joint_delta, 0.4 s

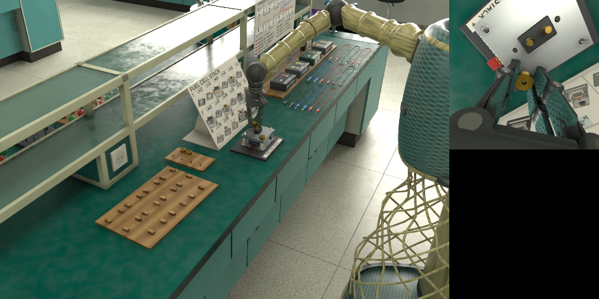R joints 97 59 63 105 88 69 122, 709 -357 920, 0 0 -100, 97 23 0, 23. Torso joints 755. Base. Camera 674 1484 1934, 8 -84 -53, -100 -9 0

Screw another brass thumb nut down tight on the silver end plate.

R483502518497494505787506 T505 B500500500
